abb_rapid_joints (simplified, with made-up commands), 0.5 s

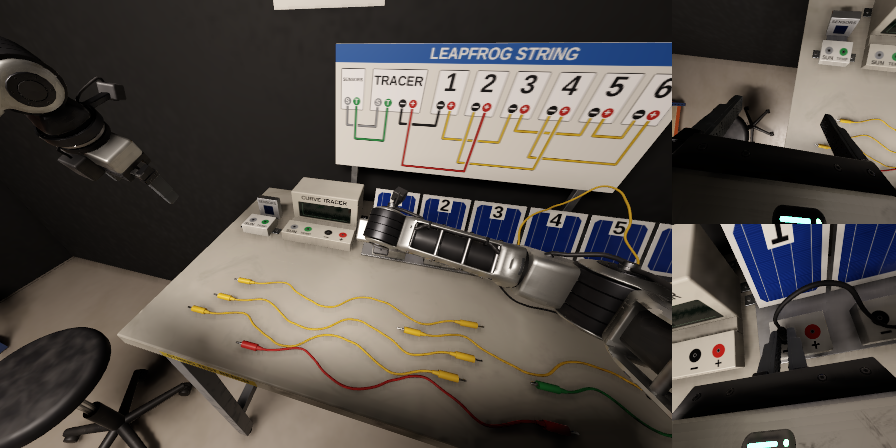R joints 65 26 -77 94 22 -84 81, 586 -121 51, 69 -18 -70, -26 -97 0, 11. L joints 117 66 -103 99 82 -78 13, 525 366 234, 48 9 -87, -29 -92 -25, 110. Torso joints 433. Base. Head 0 37. Camera 128 0 440, 80 0 -60, 0 -100 0
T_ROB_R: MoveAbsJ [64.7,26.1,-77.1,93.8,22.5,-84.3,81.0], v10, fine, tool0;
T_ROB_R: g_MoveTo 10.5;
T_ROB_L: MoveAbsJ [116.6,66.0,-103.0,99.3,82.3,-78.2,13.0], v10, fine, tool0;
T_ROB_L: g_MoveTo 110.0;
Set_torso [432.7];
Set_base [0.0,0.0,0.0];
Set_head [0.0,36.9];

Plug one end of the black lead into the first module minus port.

T_ROB_R: MoveAbsJ [64.8,26.2,-77.0,94.4,22.3,-84.9,81.1], v10, fine, tool0;
T_ROB_R: g_MoveTo 0.0;
T_ROB_L: MoveAbsJ [119.2,70.2,-104.5,97.0,93.4,-87.6,24.7], v150, fine, tool0;
Set_torso [431.4];
